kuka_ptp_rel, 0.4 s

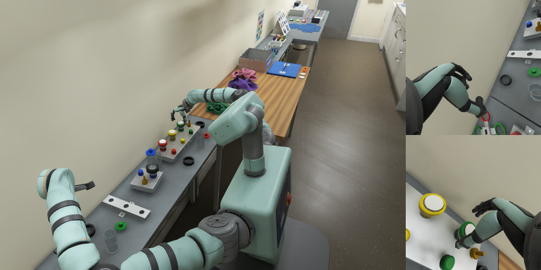R joints 94 83 -104 61 129 -42 5, 626 -544 921, 0 -1 -100, 100 -7 0, 71, tips 13 -3 105, 18 81 106, 3 79 105. L joints 89 83 -57 95 119 -79 32, 575 294 1076, 0 0 -100, -90 44 0, 29, tips 13 -11 91, 13 -68 92, 5 -36 62. Torso joints 194. Base. Camera -52 687 1764, 33 -76 -56, -91 -40 2

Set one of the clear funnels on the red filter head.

R: PTP_REL {A1 12.11, A2 1.35, A3 -9.10, A4 20.64, A5 -23.71, A6 2.34, A7 31.18}
R: GRIP(55.1)
R: SET_thumb({thumb_x 0.2, thumb_y 5.5, thumb_z 0.1})
R: SET_index({index_x -0.1, index_y -4.1, index_z 0.1})
R: SET_middle({middle_x 0.0, middle_y -3.0, middle_z 0.0})
L: PTP_REL {A1 0.01, A2 -0.12, A3 -0.04, A4 -0.05, A5 -0.07, A6 -0.01, A7 0.05}
L: GRIP(28.6)
